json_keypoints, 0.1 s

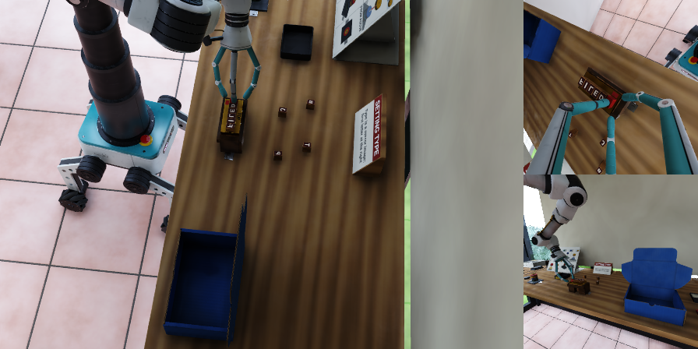R 438 -132 93, 9 -46 -88, -14 87 -47, 35, tips 0 -10 200, 27 16 200, -27 16 200. Base. Camera 761 -1141 1568, -11 47 -87, 97 26 2
{"arm": {"points": [427.6, -76.7, 198.9, 442.2, -156.4, 106.2, 434.4, -108.2, 80.1], "thumb": [0.0, -9.9, 200.0], "index": [27.3, 15.8, 199.6], "middle": [-26.5, 15.7, 199.8]}, "base": [0.0, 0.0, 0.000]}

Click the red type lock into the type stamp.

{"arm": {"points": [426.9, -83.7, 178.7, 439.7, -160.1, 83.0, 431.4, -110.8, 58.6], "thumb": [0.0, 10.3, 193.7], "index": [27.3, 16.0, 199.6], "middle": [-26.6, 15.9, 199.8]}, "base": [0.0, -0.2, 0.000]}
